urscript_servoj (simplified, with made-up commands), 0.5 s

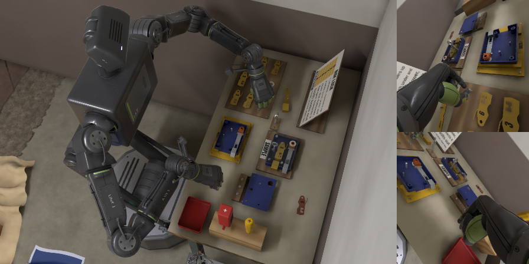R joints 50 49 -77 132 28 -73 59, 375 -105 91, 0 -1 -100, 91 41 -1, 0, tips 21 44 80, 18 47 124, 6 44 74, -10 40 66, -22 39 60. L joints 15 53 -23 104 71 -61 -29, 440 274 50, 0 0 -100, -65 76 0, 0, tips 16 -35 123, 17 -56 123, 7 -43 73, -10 -41 65, -21 -39 59. Torso joints 443. Base. Camera 669 -725 1755, -22 42 -88, 94 33 -7
right: servoj([0.8691, 0.8531, -1.3458, 2.3054, 0.4837, -1.2757, 1.0277])
right: rq_move(255)
right: set_thumb([0.021, 0.044, 0.080])
right: set_index([0.018, 0.047, 0.124])
right: set_middle([0.006, 0.044, 0.074])
right: set_ring([-0.010, 0.040, 0.066])
right: set_little([-0.022, 0.039, 0.060])
left: servoj([0.2648, 0.9307, -0.4049, 1.8080, 1.2447, -1.0634, -0.5023])
left: rq_move(255)
left: set_thumb([0.016, -0.035, 0.123])
left: set_index([0.017, -0.056, 0.123])
left: set_middle([0.007, -0.043, 0.073])
left: set_ring([-0.010, -0.041, 0.065])
left: set_little([-0.021, -0.039, 0.059])
set_torso([0.443])
set_base([0.000, 0.000, 0.0000])

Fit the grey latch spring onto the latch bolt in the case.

right: set_index([0.018, 0.048, 0.125])
right: set_ring([-0.010, 0.040, 0.067])
left: servoj([0.2666, 0.9327, -0.4040, 1.7934, 1.2668, -1.0662, -0.5373])
left: rq_move(230)
left: set_thumb([0.015, -0.029, 0.125])
left: set_index([0.015, -0.064, 0.125])
left: set_middle([0.006, -0.043, 0.074])
left: set_ring([-0.010, -0.041, 0.066])
left: set_little([-0.021, -0.039, 0.060])
set_base([0.000, 0.000, -0.0003])
